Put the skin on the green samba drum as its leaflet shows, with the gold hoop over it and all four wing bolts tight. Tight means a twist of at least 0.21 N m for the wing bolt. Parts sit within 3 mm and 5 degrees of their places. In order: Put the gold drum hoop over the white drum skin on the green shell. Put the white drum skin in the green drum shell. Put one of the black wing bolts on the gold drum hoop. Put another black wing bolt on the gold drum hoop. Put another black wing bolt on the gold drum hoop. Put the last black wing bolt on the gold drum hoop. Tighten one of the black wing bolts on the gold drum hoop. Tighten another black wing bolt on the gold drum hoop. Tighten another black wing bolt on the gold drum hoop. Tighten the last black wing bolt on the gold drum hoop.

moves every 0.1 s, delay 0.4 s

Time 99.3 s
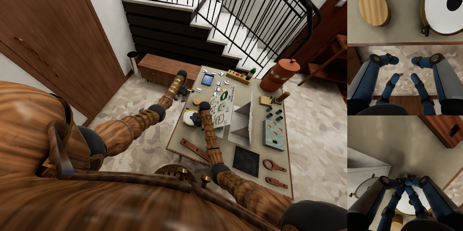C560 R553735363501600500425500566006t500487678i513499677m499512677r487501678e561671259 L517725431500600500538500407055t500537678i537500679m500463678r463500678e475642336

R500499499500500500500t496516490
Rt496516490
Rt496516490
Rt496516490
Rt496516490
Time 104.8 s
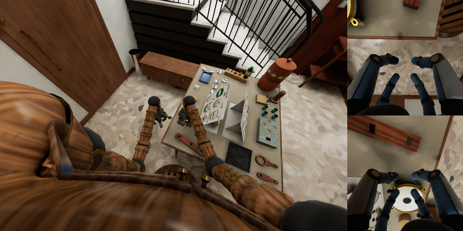C560 R526725367500600499456501590055t500463679i537500679m500537679r463500679e554667269 L469725366500600500538500407055t500537678i537500679m500463678r463500678e445675268

B472438516
B471437516
B471436517
B471436517
B471437517
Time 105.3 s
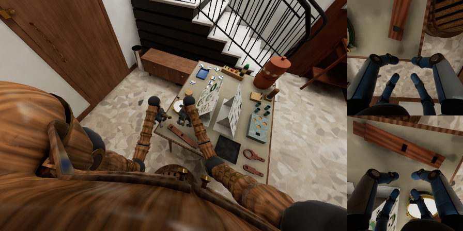C560 R526725367500600500456501590055t500463679i537500679m500537679r463500679e553667270 L469725367500600500538500407055t500537678i537500679m500463678r463500678e444675269

B472438516
B473440515
B474443515
B476447514
B478452513
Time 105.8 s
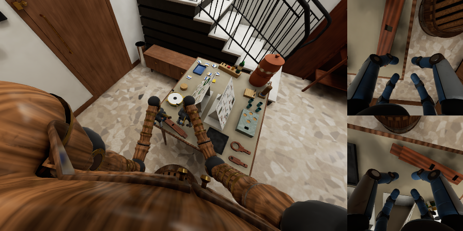C560 R525725367500600500456500590055t500463679i537500679m500537679r463500679e552667270 L468725367500600500538500407055t500537678i537500679m500463678r463500678e444675270

B479456511
B482461510
B485467509
B487473507
B490479505
